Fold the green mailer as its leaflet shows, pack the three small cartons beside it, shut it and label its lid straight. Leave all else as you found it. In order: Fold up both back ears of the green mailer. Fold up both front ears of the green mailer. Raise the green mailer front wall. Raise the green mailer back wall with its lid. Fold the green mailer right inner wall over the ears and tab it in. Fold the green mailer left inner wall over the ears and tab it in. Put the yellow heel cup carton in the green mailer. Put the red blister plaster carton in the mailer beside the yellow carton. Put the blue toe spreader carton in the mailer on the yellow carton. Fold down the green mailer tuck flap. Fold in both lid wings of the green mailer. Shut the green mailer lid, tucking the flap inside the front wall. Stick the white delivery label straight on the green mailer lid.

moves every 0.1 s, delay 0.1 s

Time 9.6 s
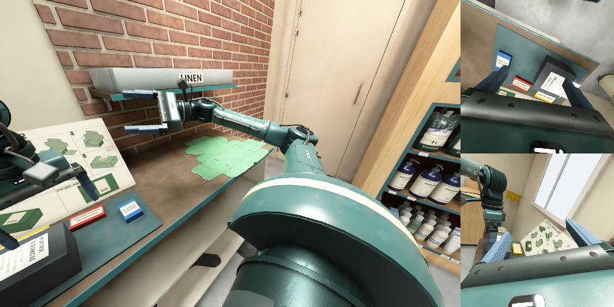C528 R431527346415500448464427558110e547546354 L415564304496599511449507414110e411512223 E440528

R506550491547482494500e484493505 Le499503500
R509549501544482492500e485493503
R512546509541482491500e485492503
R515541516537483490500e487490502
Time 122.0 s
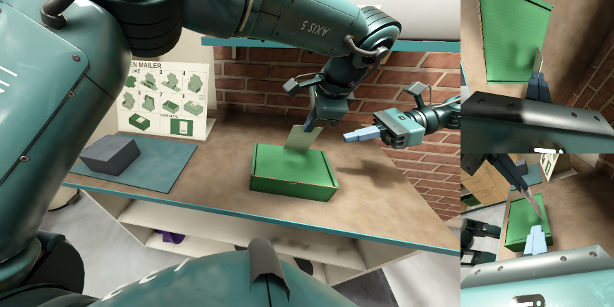C542 R579565339413547515517500599000e630537254 L553558340506594534517466592000e479494298 E510542

L497506486497500500500
L497508484497500500500
L497511484497500501500
R498501500 L497514485496500501500
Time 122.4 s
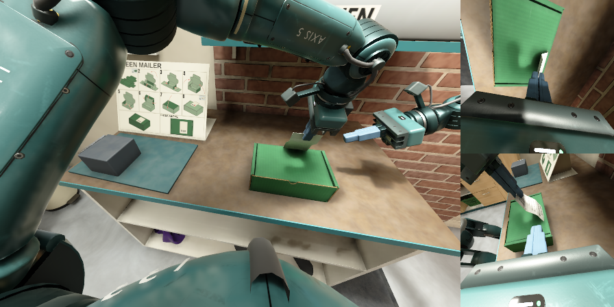C542 R580565339413547515517500599000e630537254 L552561334506595530517469593000e478493298 E510542

R488506502e499498501 L498516486495500501500
R476513503 L498518488495500501500
R468517505 L498519491495500501500
R465519505 L499520493495500501500
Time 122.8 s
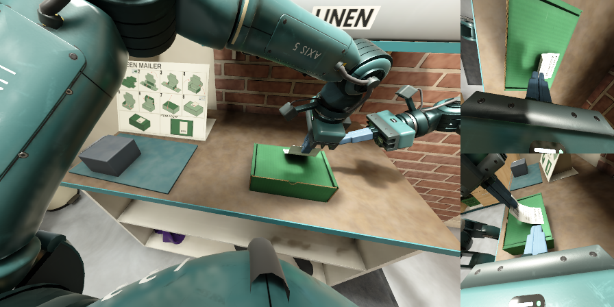C542 R573569339413547515517500599000e629538256 L551569328505597524518476595000e478496300 E510542

R466518505500501500500 L499518496496500500500
R468517505 L500514498497500500500
R472516505 L500509499
R476516504 L500504500
